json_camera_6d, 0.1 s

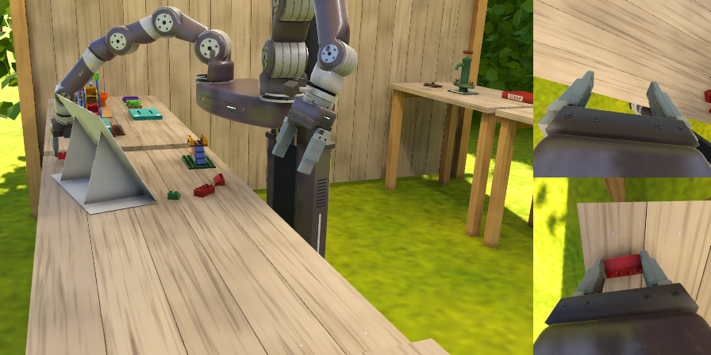R -707 -94 1968, -17 83 53, 87 -13 48, 62. L 53 -39 1159, -40 90 17, -48 -36 80, 94. Base. Camera 543, 3 -96 -29
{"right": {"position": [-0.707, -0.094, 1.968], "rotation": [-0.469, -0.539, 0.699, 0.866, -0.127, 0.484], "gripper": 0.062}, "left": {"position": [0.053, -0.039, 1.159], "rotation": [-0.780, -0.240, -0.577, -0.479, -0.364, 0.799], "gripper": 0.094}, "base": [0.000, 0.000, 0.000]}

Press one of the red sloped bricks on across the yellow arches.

{"right": {"position": [-0.705, -0.119, 1.960], "rotation": [-0.469, -0.537, 0.701, 0.867, -0.129, 0.482], "gripper": 0.052}, "left": {"position": [0.053, -0.039, 1.159], "rotation": [-0.780, -0.241, -0.577, -0.479, -0.363, 0.799], "gripper": 0.094}, "base": [0.000, 0.000, 0.000]}
